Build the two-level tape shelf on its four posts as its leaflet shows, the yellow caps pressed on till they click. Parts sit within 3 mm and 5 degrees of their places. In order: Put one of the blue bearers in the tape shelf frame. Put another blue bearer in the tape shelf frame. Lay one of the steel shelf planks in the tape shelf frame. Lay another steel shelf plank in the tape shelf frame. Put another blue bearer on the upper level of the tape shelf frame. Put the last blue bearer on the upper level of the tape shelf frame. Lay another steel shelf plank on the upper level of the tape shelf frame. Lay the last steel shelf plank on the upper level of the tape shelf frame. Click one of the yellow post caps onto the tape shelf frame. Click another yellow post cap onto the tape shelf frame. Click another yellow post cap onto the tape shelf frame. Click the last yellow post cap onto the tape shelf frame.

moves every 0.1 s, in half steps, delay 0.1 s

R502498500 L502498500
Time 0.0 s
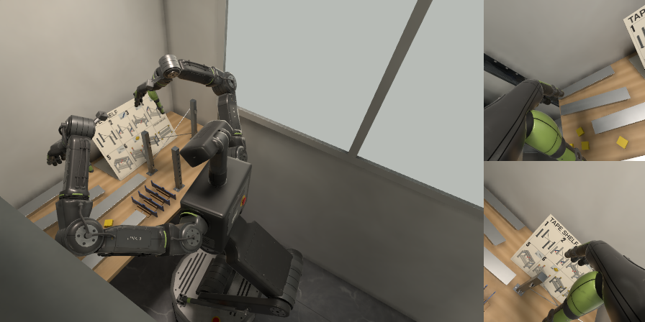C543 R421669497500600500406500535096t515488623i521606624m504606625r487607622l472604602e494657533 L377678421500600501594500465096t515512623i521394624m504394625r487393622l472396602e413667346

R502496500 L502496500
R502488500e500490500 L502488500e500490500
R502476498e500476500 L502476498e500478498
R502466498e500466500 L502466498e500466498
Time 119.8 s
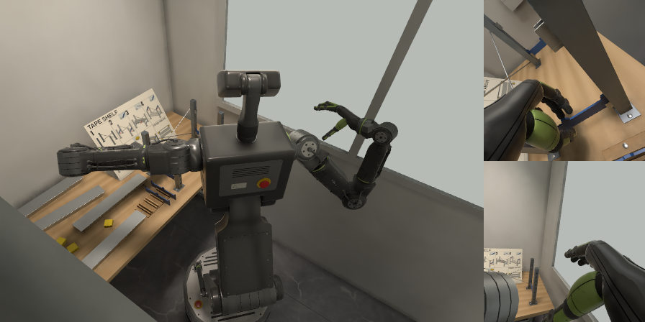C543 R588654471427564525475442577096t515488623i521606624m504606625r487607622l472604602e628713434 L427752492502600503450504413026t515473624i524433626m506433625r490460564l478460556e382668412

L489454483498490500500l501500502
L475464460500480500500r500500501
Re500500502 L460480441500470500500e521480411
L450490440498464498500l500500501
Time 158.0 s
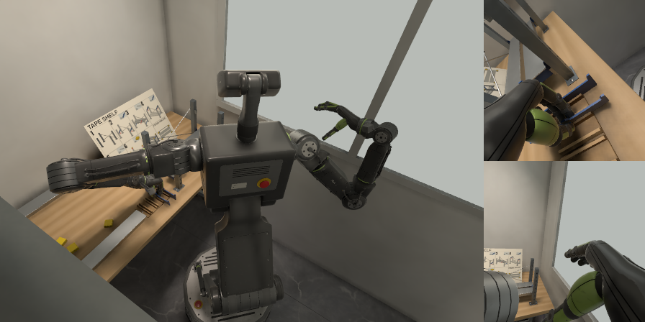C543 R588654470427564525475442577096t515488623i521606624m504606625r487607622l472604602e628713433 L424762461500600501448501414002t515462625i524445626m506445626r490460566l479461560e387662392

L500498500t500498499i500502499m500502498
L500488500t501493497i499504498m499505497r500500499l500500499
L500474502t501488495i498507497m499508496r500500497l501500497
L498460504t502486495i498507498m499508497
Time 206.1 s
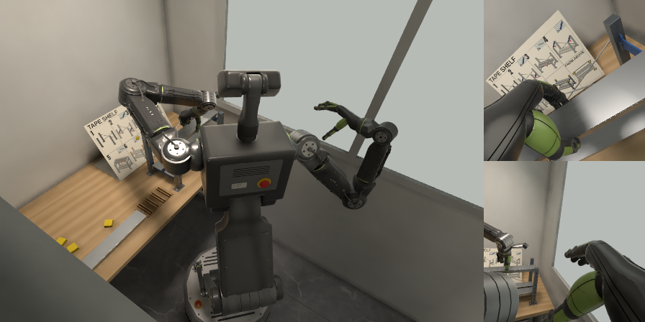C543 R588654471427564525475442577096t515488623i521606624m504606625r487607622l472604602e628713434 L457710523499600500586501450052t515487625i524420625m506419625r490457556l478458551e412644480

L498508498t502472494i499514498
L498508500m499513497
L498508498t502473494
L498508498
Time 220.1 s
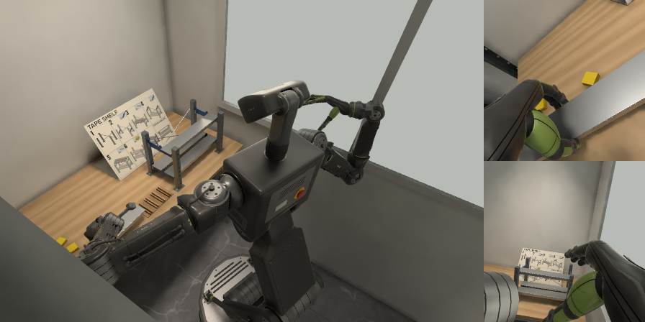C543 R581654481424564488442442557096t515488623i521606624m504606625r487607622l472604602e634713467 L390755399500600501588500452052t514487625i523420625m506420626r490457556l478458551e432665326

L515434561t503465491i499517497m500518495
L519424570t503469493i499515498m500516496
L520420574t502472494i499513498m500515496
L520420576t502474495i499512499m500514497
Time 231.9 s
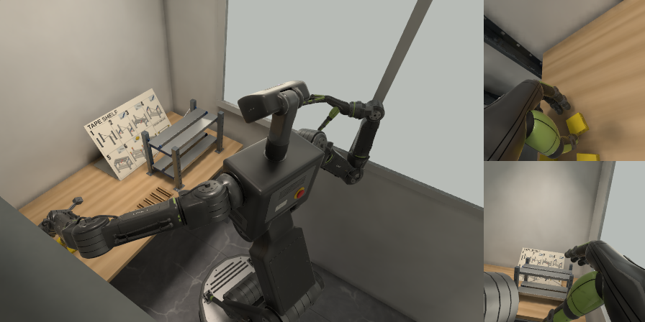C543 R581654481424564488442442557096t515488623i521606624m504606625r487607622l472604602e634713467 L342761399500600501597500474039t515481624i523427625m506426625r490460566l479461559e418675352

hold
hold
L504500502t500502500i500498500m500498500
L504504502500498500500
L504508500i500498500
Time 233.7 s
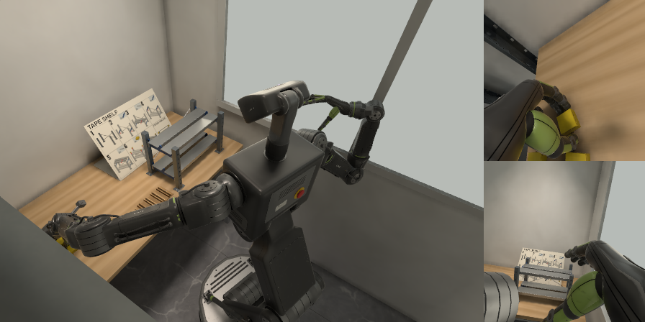C543 R581654481424564488442442557096t515488623i521606624m504606625r487607622l472604602e634713467 L343766400500600501597500475034t515478624i524429626m506429625r490460566l479461559e418678354

Lt504466487i498517495m499516494
L500496500t504463484i498521493m499520492r500500497l501500497
L500488500t504466485r500500497
L500476502t504465484i498521493r500500497l501499498
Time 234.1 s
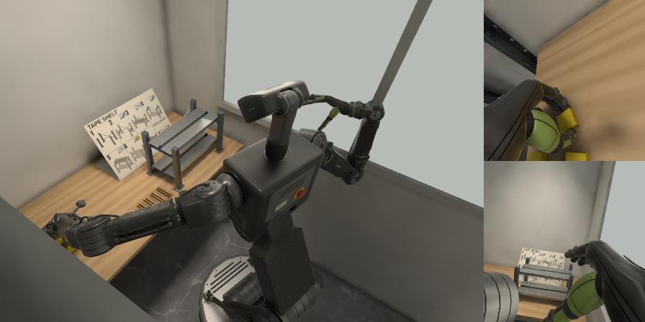C543 R581654481424564488442442557096t515488623i521606624m504606625r487607622l472604602e634713467 L343766399500600501597500475025t516471623i523432625m506432624r490460563l479461557e418678354

L502464502t504464484r500500497l501500498e499476490
L502460500r500500497l500500498e501474486
L500470500e503484488
L500482500t503465484i497519494m499518493r500499497l500500498e503494492
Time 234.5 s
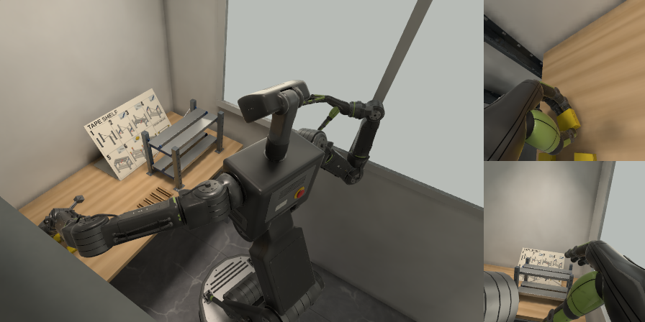C543 R581654481424564488442442557096t515488623i521606624m504606625r487607622l472604602e634713467 L343759400500600501597500475025t516472624i524432625m506432624r490460559l479460554e418674352

Lt503466485m499517493l500499498
Lt503467486i498518495m500516494
Lr499499499l500499499
Lt503468487l500499499
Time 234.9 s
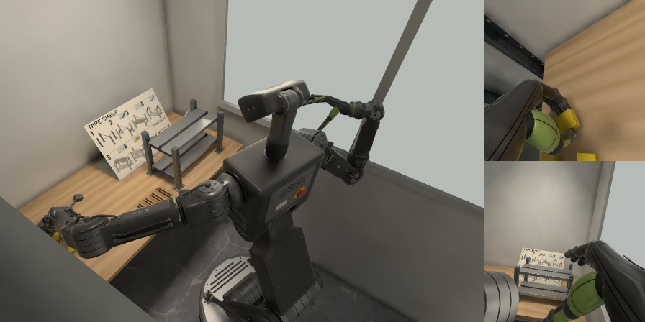C543 R581654481424564488442442557096t515488623i521606624m504606625r487607622l472604602e634713466 L343758400500600501597500475025t515472624i523432625m506432624r491459557l479459552e419673351

L504494504t503470488i498517495m499516494r499498499
L505486510t502472489i498516495m499515494l500499499
L512476527t502473490i498515496m499514495
L522468550
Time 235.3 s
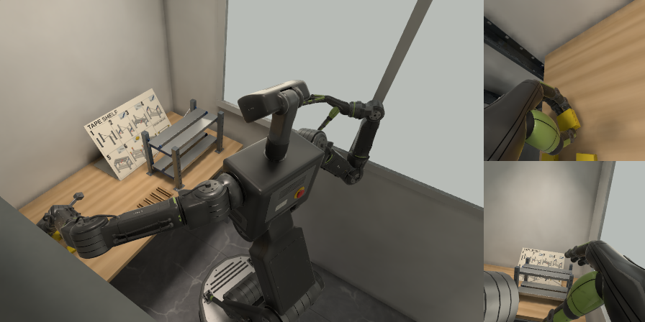C543 R581654481424564488442442557096t515488623i521606624m504606625r487607622l472604602e634713466 L344756401500600501597500475025t515472624i524432625m506432625r490457556l478458551e419672351

L531462571t502474490
L536458583498502500500t502474491i498514496m499513495
L540454587t502475491
L542454587500504500500t503474491
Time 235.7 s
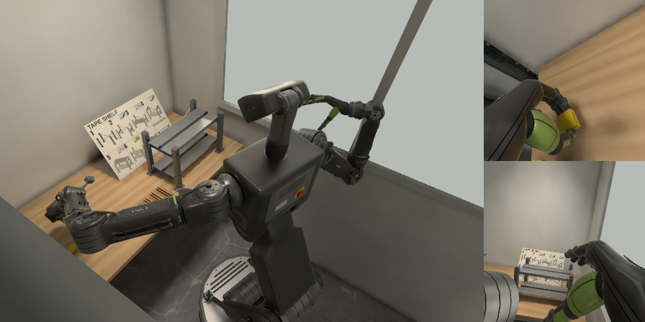C543 R581654481424564488442442557096t515488623i521606624m504606625r487607622l472604602e634713466 L351748417500600500597500475025t515472624i523432625m506432625r490457556l478458551e418671353

L544454588500506500500t503473490i499515495m500514495e489486533
L546456584500508500500t503472489i499516495e489484537
L548454582500510498500t503471489m500515494
L550452582500512498500m499515494
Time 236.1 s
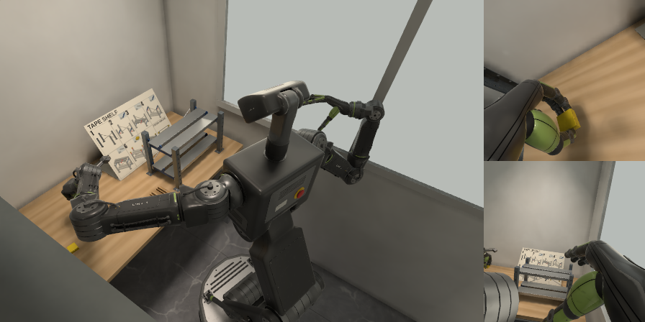C543 R581654481424564488442442557096t515488623i521606624m504606625r487607622l472604602e634713467 L362736438500600500595500469025t515472624i524432625m507432625r490457556l478458551e415668362

L552454578500512498500
L550450578500512498500
L552450578500510498500e494482548
L552448576500510498500e496480550
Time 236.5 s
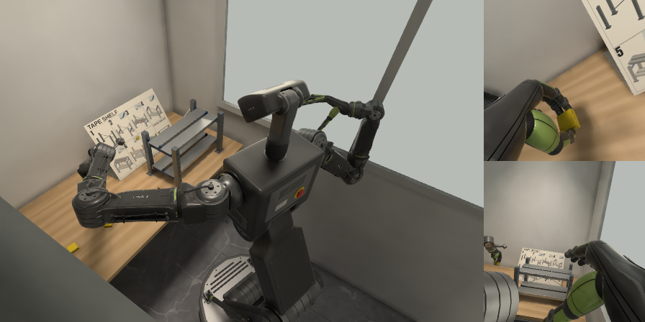C543 R581654481424564488442442557096t515488623i521606624m504606625r487607622l472604602e634713467 L372728453501600500592499461025t515472624i524432625m506432625r490457556l478458551e414666369

L551448574500508500500e496480554
L551446574500508500500e500480558
L551444574500506500500e503478560
L549444574500506498500e507474563
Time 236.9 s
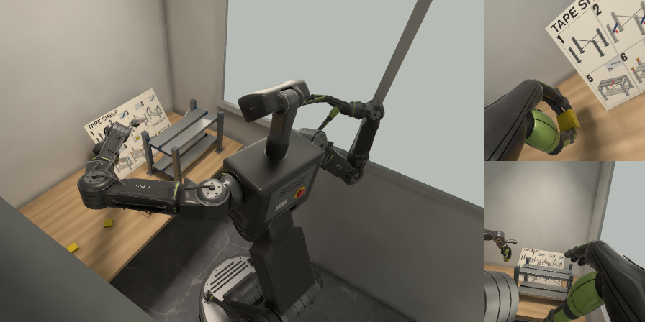C543 R581654481424564488442442557096t515488623i521606624m504606625r487607622l472604602e634713466 L383716470502600500590498456025t515472624i524432625m506432625r490457556l478458551e414662381

L551446574500506498500
L553446572500506500500
L555444574502506500500
L555450574500506500500
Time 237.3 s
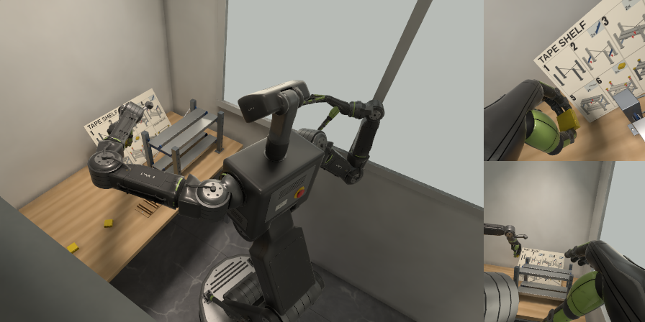C543 R581654481424564488442442557096t515488623i521606624m504606625r487607622l472604602e634713467 L395704487502600500587498452025t515472624i524432625m506432625r490457556l478458551e416656395

L555462570500506500500e527478568
L555478564500508500500e527484562
L542496549e523498546
L520514522502502500500t504472489m499514494e510506525
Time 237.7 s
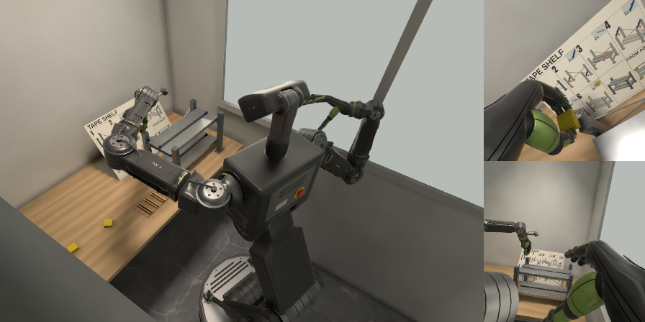C543 R582655481424564488442442557096t515488623i521606624m504606625r487607622l472604602e634713467 L408698503502600499585497447025t515472624i524432625m506432625r490457556l478458551e423652413

L504518502
L498510494
Lt504470489m499515495
L500498498
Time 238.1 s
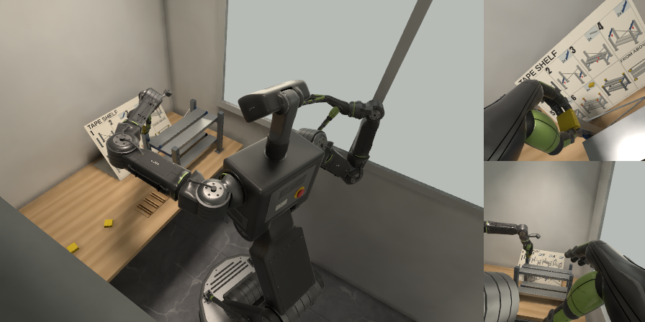C543 R581654481424564488442442557096t515488623i521606624m504606625r487607622l472604602e634713467 L408701504502600500585498447025t515472624i524432625m506432624r490457556l478458551e423654413

hold
L502498496
L503502492502498500500t503472489i498515495m500513494
L501504490502496500500
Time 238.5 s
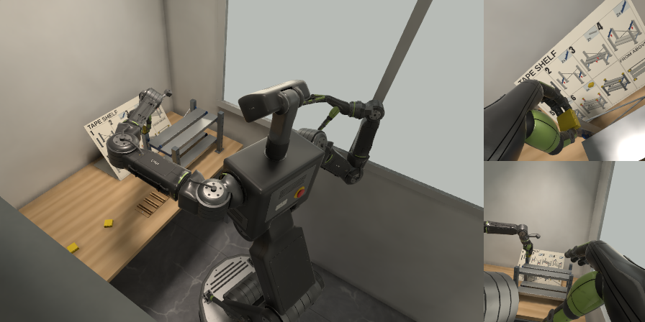C543 R582655481424564488442442557096t515488623i521606624m504606625r487607622l472604602e634713467 L409701504502600500585498447025t516473624i524432625m506433625r490457556l478458551e423654413

L501508492t503473490i498514496m500512495
L500508496
L500508498t503471489i498515495m499513495
L500510498
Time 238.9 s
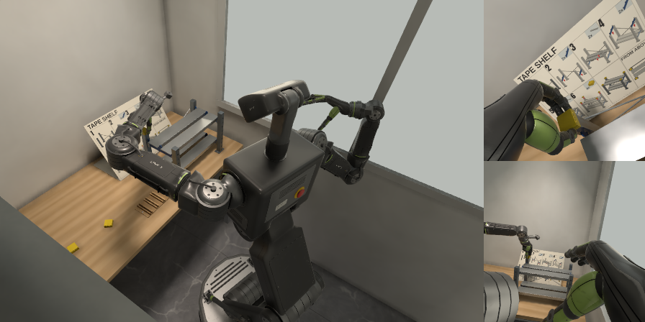C543 R581654481424564488442442557096t515488623i521606624m504606625r487607622l472604602e634713467 L409703503502600500586498448025t516473624i523432625m506433625r490457556l478458551e422655413

L500510498
L500510498
L502508498
L502508498
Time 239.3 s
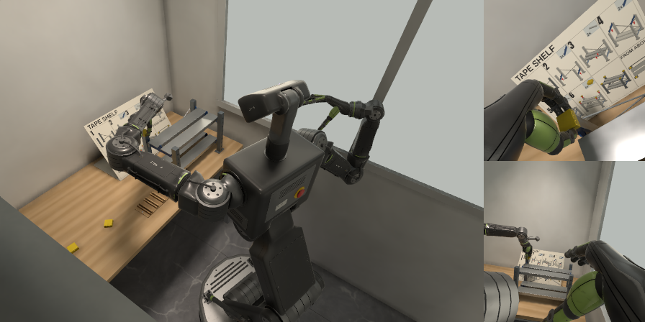C543 R581654481424564488442442557096t515488623i521606624m504606625r487607622l472604602e634713467 L409705503502600501586498448025t515473624i523433625m505433624r490457556l478458551e422656413

L500514498500500498500t503470488i498516495m500514494
L500518496
L500520496t504469487
L502524498t504467487i498517495m500515495
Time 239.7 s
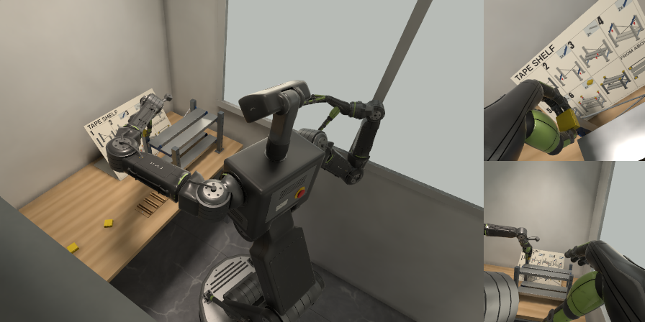C543 R582654481424564488442442557096t515488623i521606624m504606625r487607622l472604602e634713467 L409706503502600502586499448025t515472624i523432625m506433624r490457556l478458551e422656412

L502528498t504466486i498518494m500516494
L498500500500500500500t505465484
L498500500498500498500i499518494
hold
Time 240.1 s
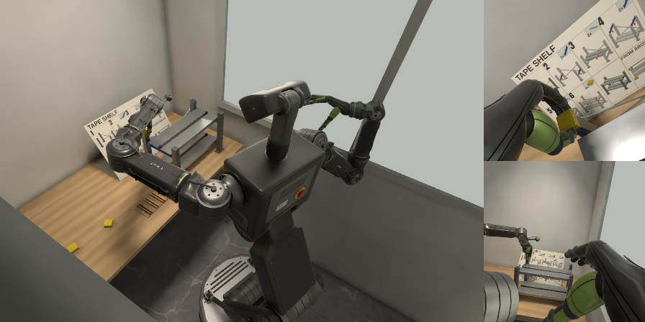C543 R582655481424564488442442557096t515488623i521606624m504606625r487607622l472604602e634713467 L409705503502600502586499449025t515472624i522433625m507433624r490457556l478458551e422657412

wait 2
L500502500
L502502498t504466486i498516495m499515494
L502498498t504468487
L502494500t503469488i498515496m499514495
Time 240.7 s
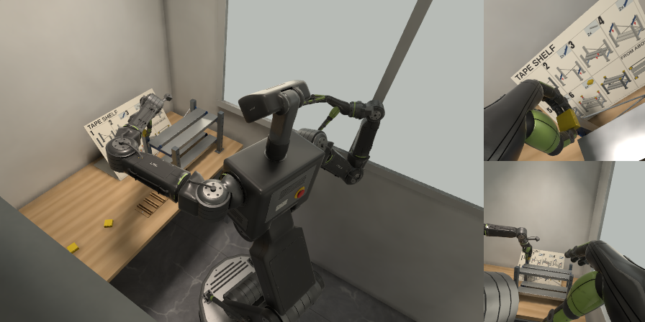C543 R582654481424564488442442557096t515488623i521606624m504606625r487607622l472604602e634713467 L409706503503600502586499449025t515472623i524433625m507433624r490457556l478458551e422657412

L502490500
L502488498t503471489i498514496m499513495
Lt503472490
L500498498t503474490i499513496m499513495
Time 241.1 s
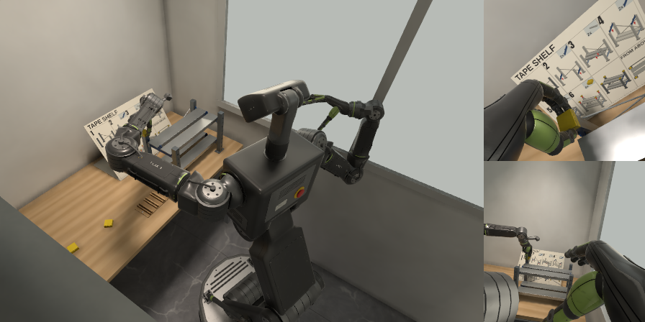C543 R581654481424564488442442557096t515488623i521606624m504606625r487607622l472604602e634713467 L409705503503600501586498449025t515472624i523432625m506432625r490457556l478458551e422656412

hold
Lm500512495
hold
hold
hold
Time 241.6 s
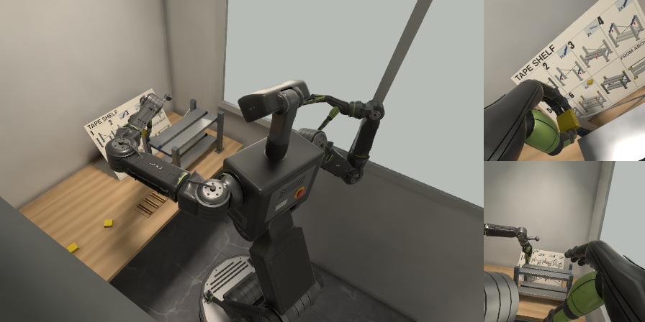C543 R581654481424564488442442557096t515488623i521606624m504606625r487607622l472604602e634713467 L409705503503600501586498449026t515473624i523432625m506432624r490457556l478458551e422657412

L502496498t502483495i499508498m500507497
Lt500497500i500501500m500501500
Lt500502500i500498500m500499500
Lt500504500i500496500m500497500
Lt500508500i500494500m500494500r500501501l500501501
Li500494500m500493500r500501502l500500503
Lt500504500i500498500m500496500r500502506l500501504
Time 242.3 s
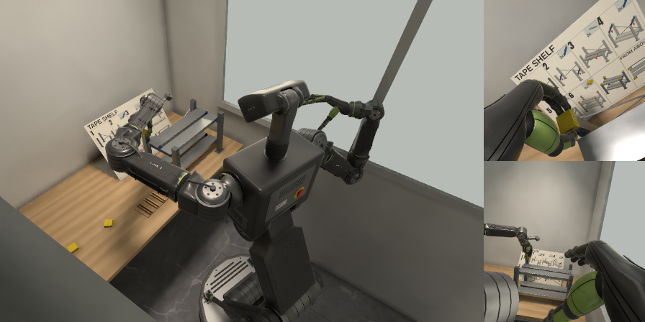C543 R581654481424564488442442557096t515488623i521606624m504606625r487607622l472604602e634713467 L409705503503600501586498448034t515477624i523428625m506429625r490457556l478458551e422656412

Lm500500501r500501504l501502506
Lr501502504
Lr500502503l501501502
Lr500501503l500500502
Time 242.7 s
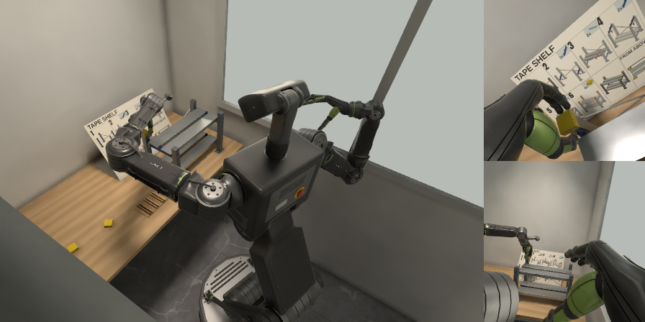C543 R581654481424564488442442557096t515488623i521606624m504606625r487607622l472604602e634713467 L409705503503600501586498448041t515481624i523426625m506425625r490460561l478460557e422656412

hold
Lr500500502
Lr500499502l501500501
hold
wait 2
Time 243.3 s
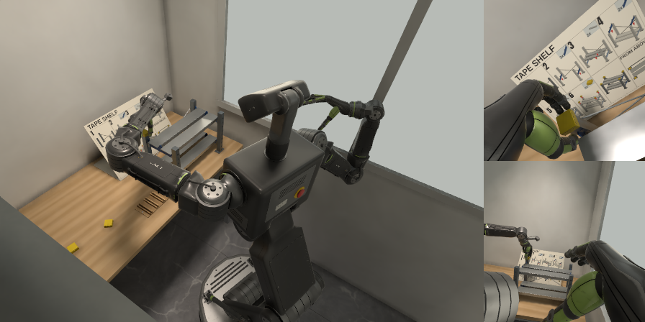C543 R581654481424564488442442557096t515488623i521606624m504606625r487607622l472604602e634713467 L409705503503600501586498449040t515481624i523426625m506426626r490460566l479460560e422656412

L498498494
hold
hold
hold
L500486496t500503500i500496500m500496499
